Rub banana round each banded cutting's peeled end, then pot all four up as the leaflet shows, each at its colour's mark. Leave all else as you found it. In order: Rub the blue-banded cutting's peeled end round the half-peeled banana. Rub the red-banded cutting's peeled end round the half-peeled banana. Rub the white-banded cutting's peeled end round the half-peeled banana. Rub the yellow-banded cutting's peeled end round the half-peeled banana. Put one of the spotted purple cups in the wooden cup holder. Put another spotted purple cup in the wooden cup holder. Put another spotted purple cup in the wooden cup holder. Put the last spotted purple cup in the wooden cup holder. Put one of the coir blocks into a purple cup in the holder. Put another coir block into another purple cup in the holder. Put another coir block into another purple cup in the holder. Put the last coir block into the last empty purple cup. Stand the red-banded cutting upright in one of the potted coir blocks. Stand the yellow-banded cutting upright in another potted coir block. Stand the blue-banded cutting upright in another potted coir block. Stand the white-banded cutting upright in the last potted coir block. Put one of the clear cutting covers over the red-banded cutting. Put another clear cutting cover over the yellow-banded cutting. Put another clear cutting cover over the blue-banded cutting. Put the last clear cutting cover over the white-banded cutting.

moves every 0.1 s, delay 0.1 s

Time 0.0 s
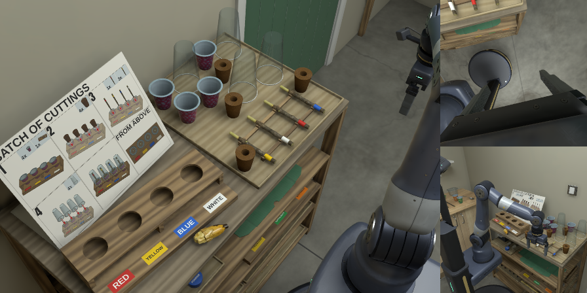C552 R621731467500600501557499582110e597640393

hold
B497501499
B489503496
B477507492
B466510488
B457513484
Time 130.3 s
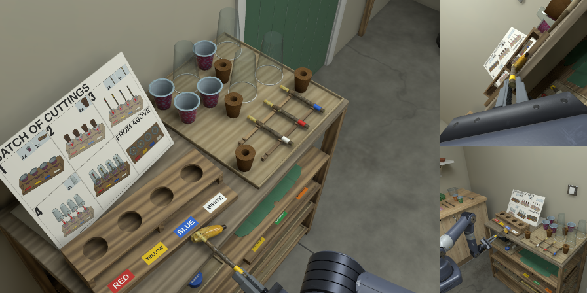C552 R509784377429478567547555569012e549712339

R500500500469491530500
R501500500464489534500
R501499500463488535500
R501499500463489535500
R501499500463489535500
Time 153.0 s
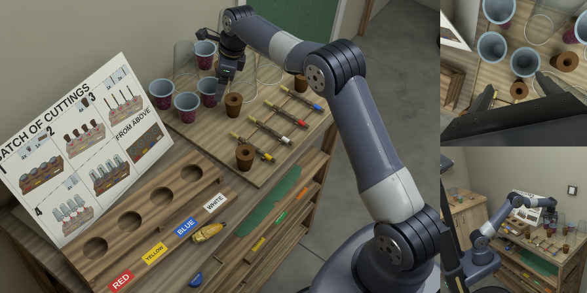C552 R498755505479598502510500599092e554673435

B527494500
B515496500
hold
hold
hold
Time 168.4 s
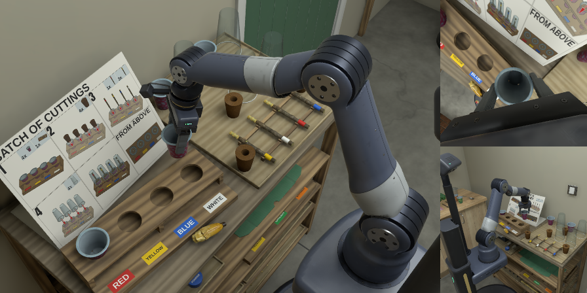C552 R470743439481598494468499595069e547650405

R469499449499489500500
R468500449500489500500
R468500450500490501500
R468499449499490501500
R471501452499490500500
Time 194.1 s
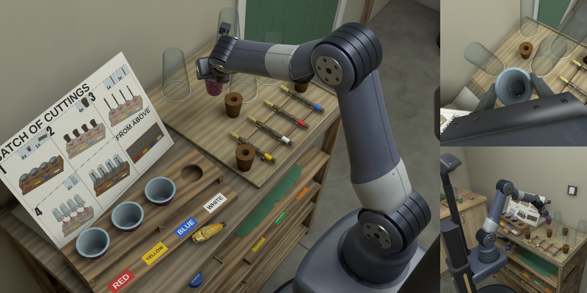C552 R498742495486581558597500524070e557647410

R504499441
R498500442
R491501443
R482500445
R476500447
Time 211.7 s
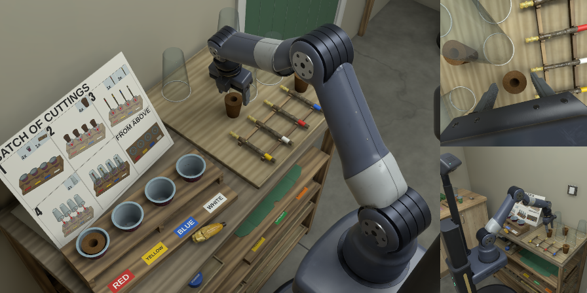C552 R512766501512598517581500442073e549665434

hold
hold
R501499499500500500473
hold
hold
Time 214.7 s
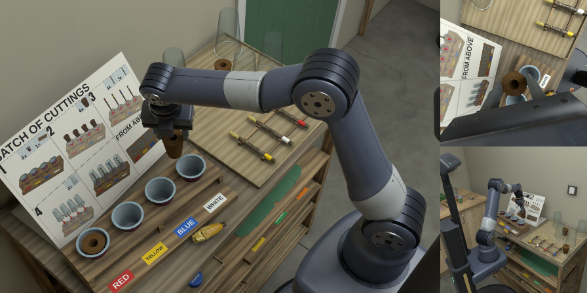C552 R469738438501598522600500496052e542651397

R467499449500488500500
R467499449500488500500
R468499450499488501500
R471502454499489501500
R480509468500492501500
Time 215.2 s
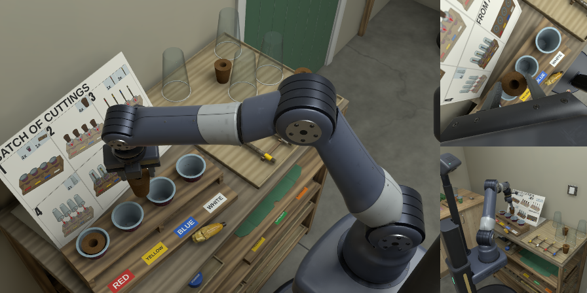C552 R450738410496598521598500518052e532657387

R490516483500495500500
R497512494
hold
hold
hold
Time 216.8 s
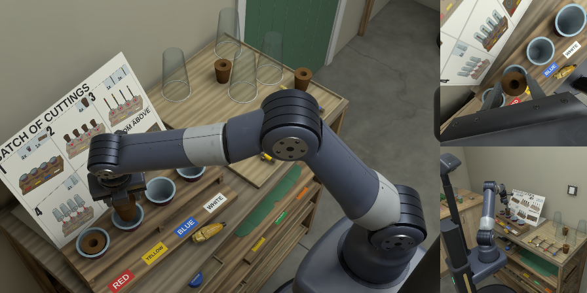C552 R446747403495598521597499525052e528660385

R501523500
R501520500
R501516501
R501511500
R502507500499500500512
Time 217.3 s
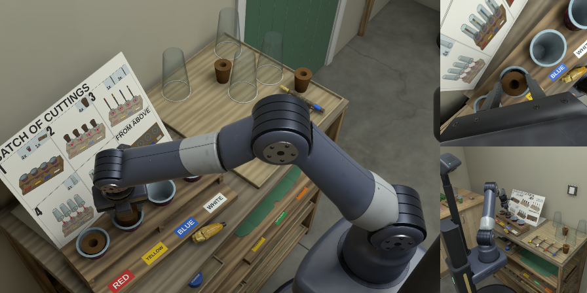C552 R446758403495598521597500525052e525663385

R501503500
R501501501500500500500
hold
hold
hold
R506487505500502500509
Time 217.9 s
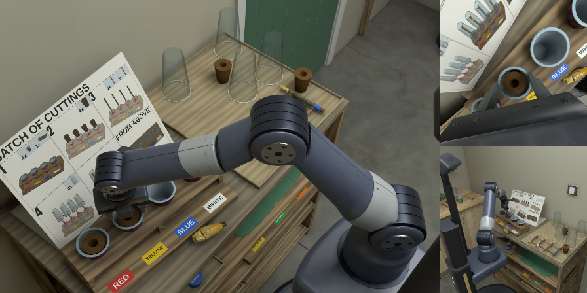C552 R446759403495598520597500525064e524663386

R513477512500504500500
R527481527500507500500
R539492539500511500500
R543498545500513500500
R544498545500513500500
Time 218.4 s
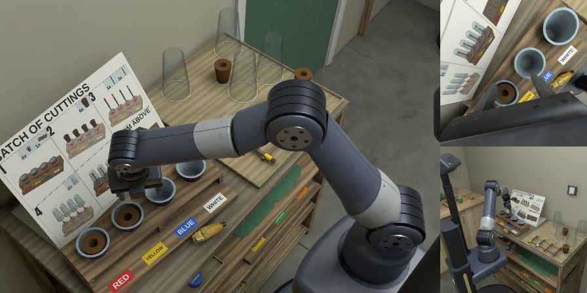C552 R458752416497598521599500512073e535655392

R545498545500513500500
R545498545500513500500
R544499546500513500500
R543498545501513499500
R544498545501513499500
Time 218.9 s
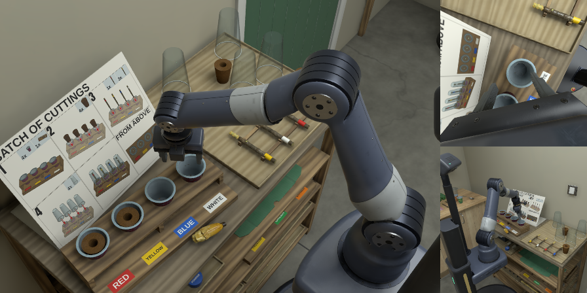C552 R482752441502598520599501487073e547649401

R544498545500513500500
R544499544500512500500
R544498544501512500500
R543498544501513499500
R543499545500513499500
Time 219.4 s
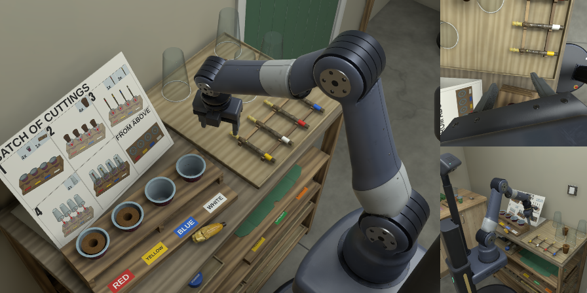C552 R506751465507598520593501464073e556647410

R542499544500513500500
R543499544501513500500
R543498544501513500500
R544499545500513499500
R543499545500512499500
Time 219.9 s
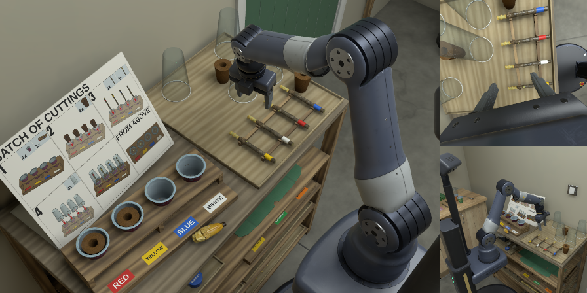C552 R529751490512598517582500442073e563650421

R543499545501513500500
R543498544501513500500
R543499544500513500500
R542499544500512499500
R540500541501511499500
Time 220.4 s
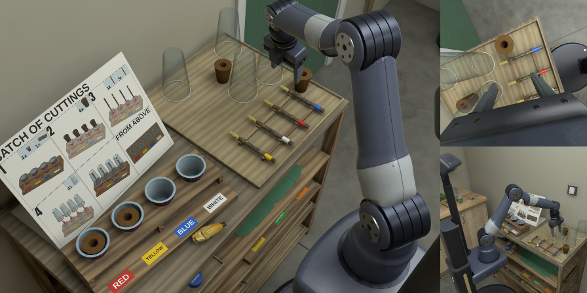C552 R552750514515598513565500424073e570658437

R529506530501509500500
R517512517501505500500
R507509507501502499500
hold
R500499499500500500500
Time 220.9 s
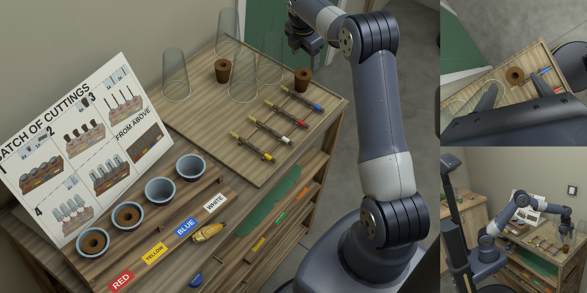C552 R564754526518598512556500417073e573664444

hold
R501499499
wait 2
R500499499
R500499498
hold
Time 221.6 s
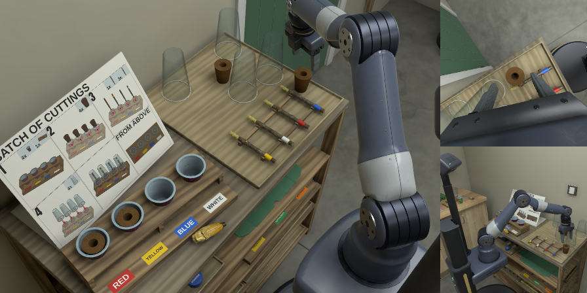C552 R564754526518598512556500417073e573664444

R500499499
hold
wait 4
R501509500
R502519500
R503523500
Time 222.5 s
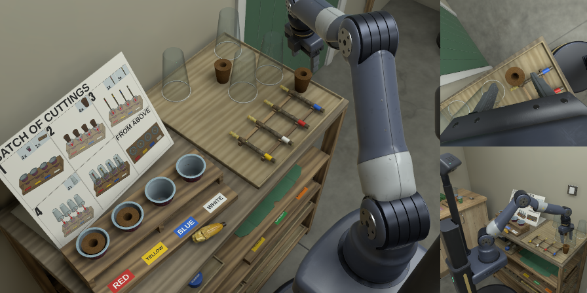C552 R564758526518598511556500417073e573665445

R503521500
R502516500
R501511500
R501508500
R501506499
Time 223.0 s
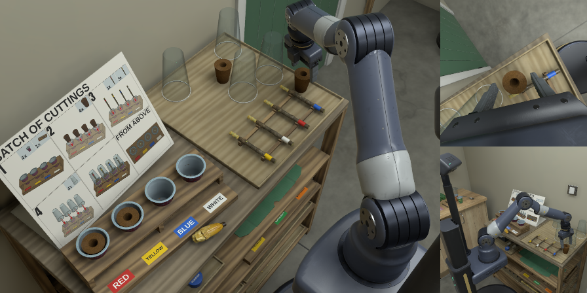C552 R564766527518598512556500417073e572668448

hold
hold
R500499499501500500473
hold
hold
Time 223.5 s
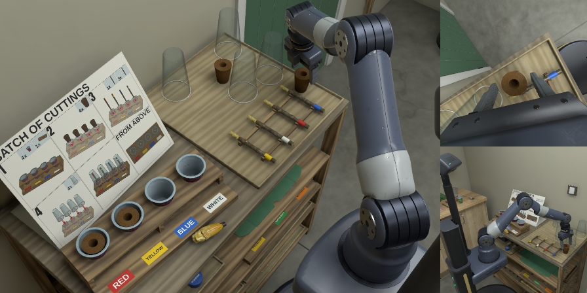C552 R565767526518598512556500417063e572668448

R501499500
hold
hold
hold
R500500499500500500493
R500500499500500500504
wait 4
R497486496500499500500
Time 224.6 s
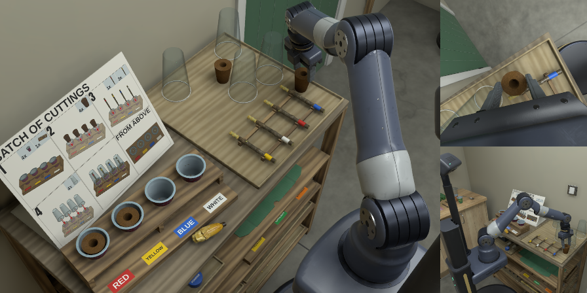C552 R565767526518598512556500417052e572668448

R491473490500497500500
R478471476500494500500
R466480463500490500500
R460485457500488500500
R459486455499488500500
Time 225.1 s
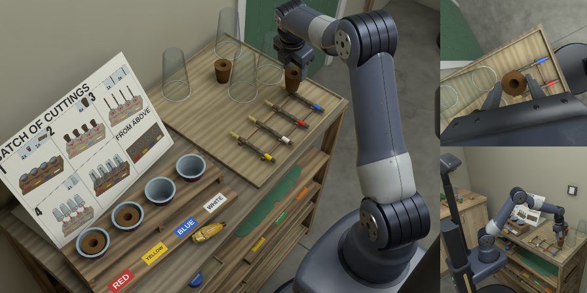C552 R551756512516598515567500426052e568657435

R459487455499488501500
R459488455500487501500
R459488455500487500500
R459488456499488500500
R459487456499488500500
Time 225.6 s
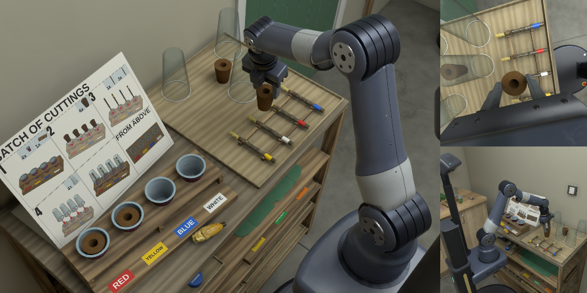C552 R528750488512598518583500444052e563649418

R459487456500487500500
R459488456500487500500
R459488456499488501500
R459488457499488501500
R459488456499487500500
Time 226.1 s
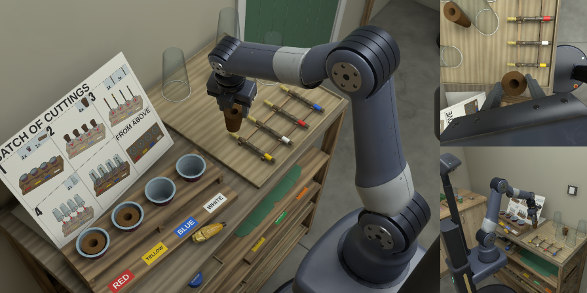C552 R505743464508598520594500465052e558645406

R458488455500487500500
R458488456500488501500
R459487457499488501500
R460488457499487500500
R458488456500487500500
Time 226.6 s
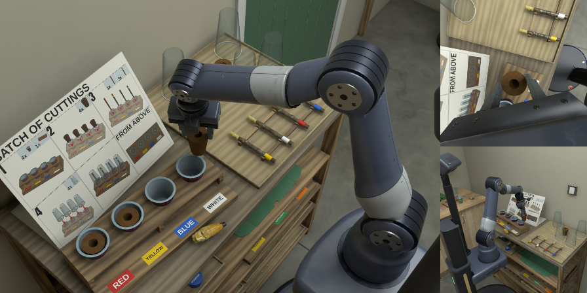C552 R483737440503598521599500488052e552646397

R459490456500488500500
R463499461499489500500
R468508466499490501500
R481519479500494501500
R494523492
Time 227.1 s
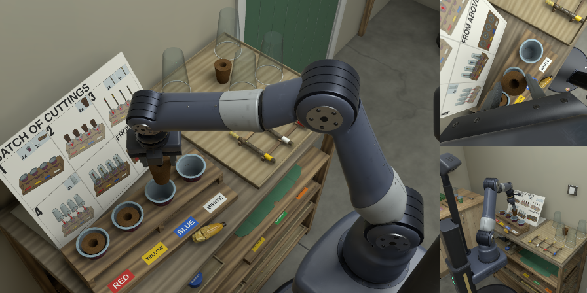C552 R464739421499598522600500507052e542650391

R500516499
hold
hold
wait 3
R502499502
R502499502500499500500
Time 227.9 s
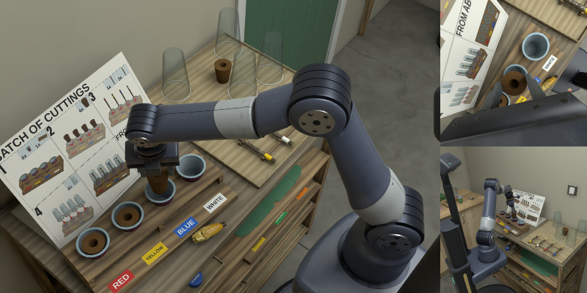C552 R464743420499598522600500507052e540651391

hold
hold
hold
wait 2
R501509500
R501519499
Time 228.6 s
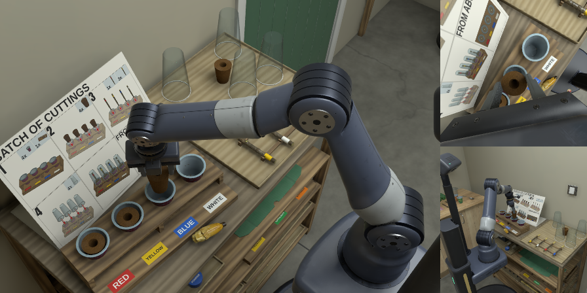C552 R464744421498598521600500508052e540651392

R501524499
R501523500
R501519500
R502516500
R502511500
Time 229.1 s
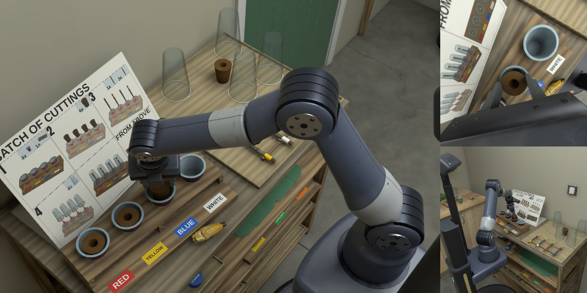C552 R464756420499598521600500508052e535655392

R502508501499501500512
R501504501
R501501500500500501500
R501499500
hold
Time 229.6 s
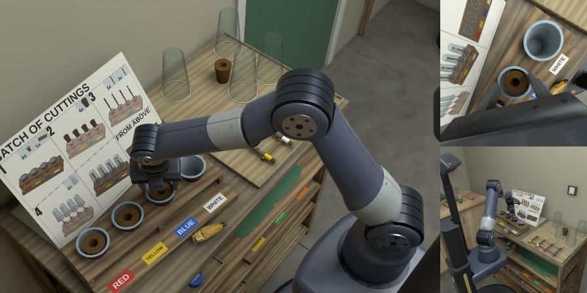C552 R464759421498598521600501507064e534655393

hold
hold
R501486503
R499475509500499499509
R496476527499496499500
R494487544498493499500
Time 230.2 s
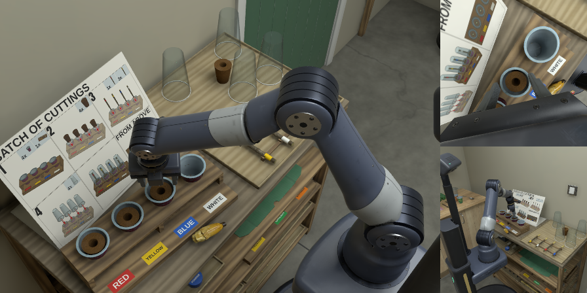C552 R463752424499598521600500508072e536654395

R496494555497491499500
R498497557498491499500
R501498557498491500500
R504499556498491500500
R508499556499491500500
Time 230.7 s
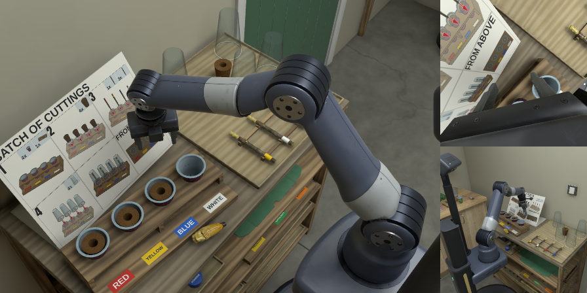C552 R462750453497599516597499525073e534661410

R511499555500491500500
R514499555500491501500
R517499554499492501500
R520499554500492501500
R522500552500491501500
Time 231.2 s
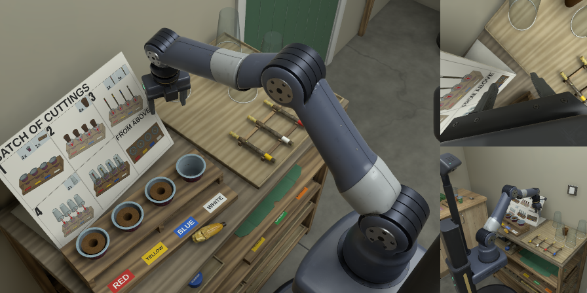C552 R469750483494599513592500540073e536669426

R525500551501491501500
R526500550501491501500
R529499548501491501500
R531500547501491502500
R535500546502491502500
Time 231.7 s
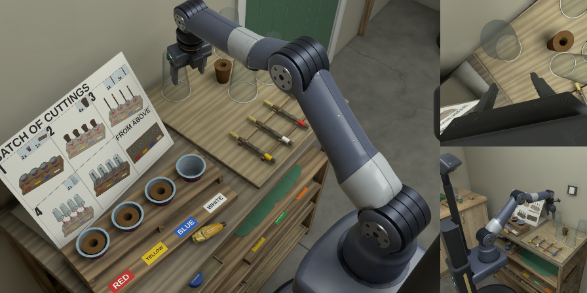C552 R483750511490599513583501556073e542677440

R537500544502491501500
R537499541503492501500
R536501538503492501500
R528507527502494501500
R516513514501497500500
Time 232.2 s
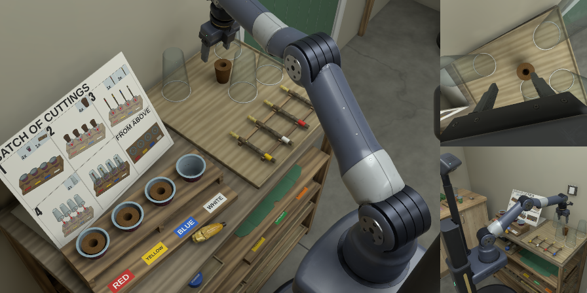C552 R502751533486598515573500568073e551685452

R507509505501499500500
hold
hold
hold
hold
hold
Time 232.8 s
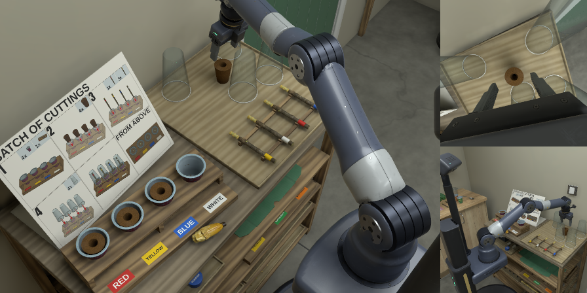C552 R504754536486598515572500569073e552686452

R500499499
R499499498
hold
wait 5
R501509500
R500519500
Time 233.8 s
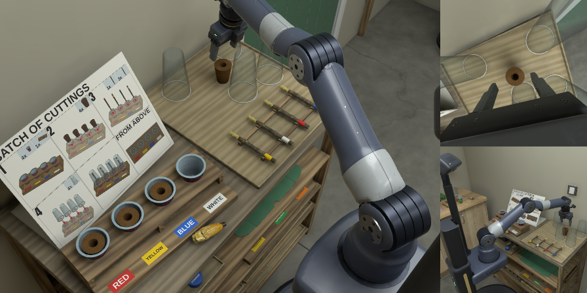C552 R504754536486598515572500569073e551686452

R500523501
R499520501
R500516500
R500512500
R500507500
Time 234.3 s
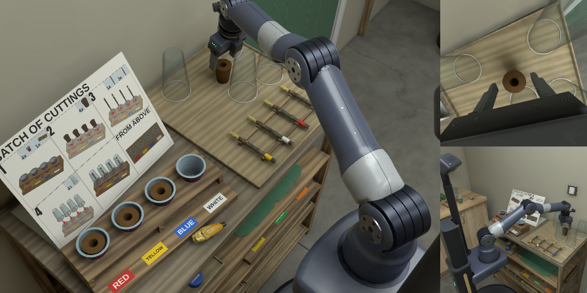C552 R504765536486598515572500569073e550690454

R500505500
R500503499
hold
hold
R501499500500500500473
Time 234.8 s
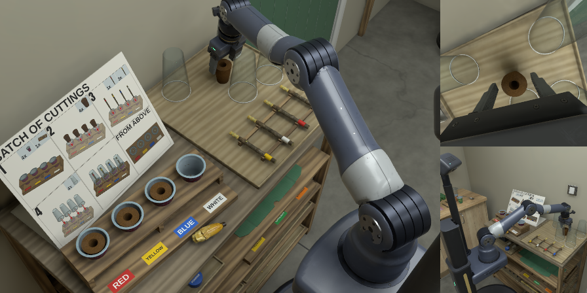C552 R503768536486598515572500569073e550691454

hold
hold
hold
hold
hold
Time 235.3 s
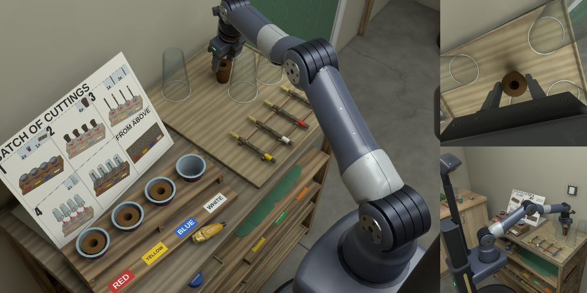C552 R503768536486598515572500569052e550691455

R500499499500500500493
R500499499500500500504
hold
R501499499
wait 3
R498485496500499500500
R493472491500498500500
R482469477500496500500
R472475463500494500500
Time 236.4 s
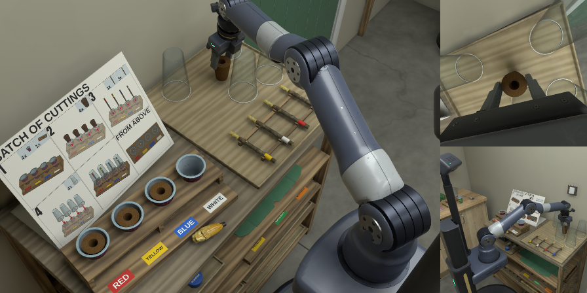C552 R501760534485598515570500571052e549685451

R468477455500492500500
R470480451500492500500
R474482449500492500500
R476483446500492500500
R480484445499492500500
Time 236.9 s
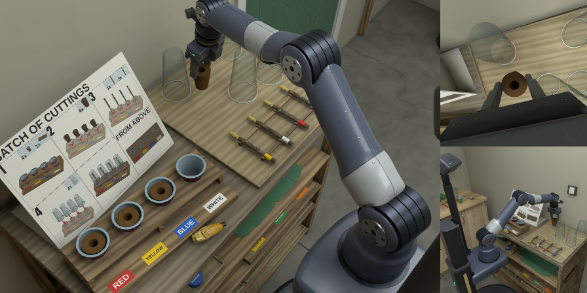C552 R485750508484598513560499580052e545669435

R483485443499492500500
R487485443500491500500
R491487443500491500500
R495488441499492500500
R498489440499492500500
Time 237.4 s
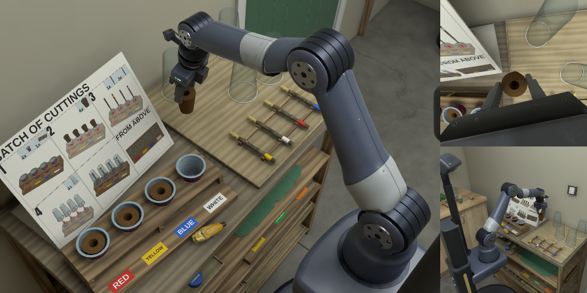C552 R477743477482598511546499589052e547655416

R502490441499491500500
R506492441500491500500
R510494441500492500500
R513497445499492500500
R511506462499494500500
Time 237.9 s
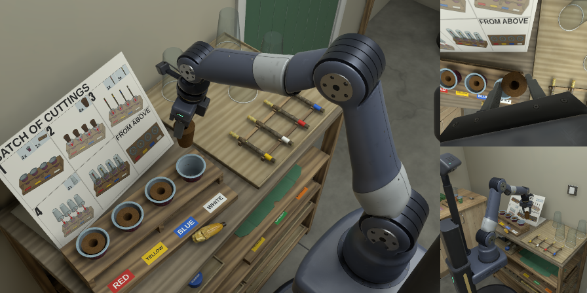C552 R479739445480598508532499595052e557644399

R507514481499497500500
R503512493
hold
hold
hold
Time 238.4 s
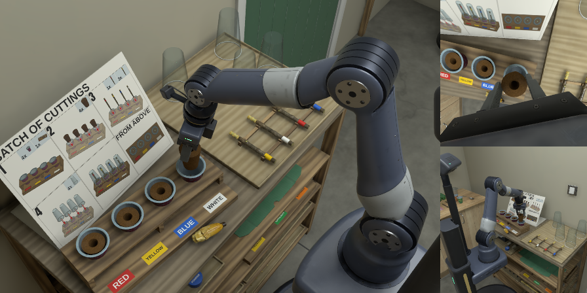C552 R481743437480598506528500596052e557644398

hold
hold
R501500501
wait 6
R501509500
R501519500
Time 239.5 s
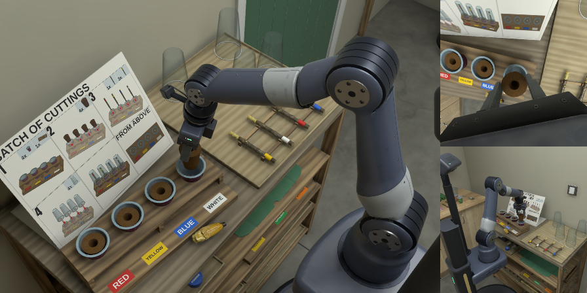C552 R481745437480598506528500596052e556644399

R501524500
R501522500
R501519500
R501515500
R501511500
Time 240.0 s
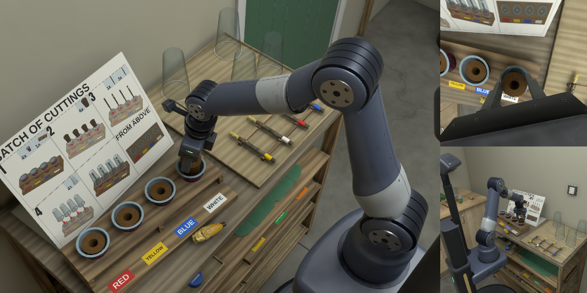C552 R481756438480598506528500596052e551647402

R501507500500500500512
R501504500
hold
hold
hold
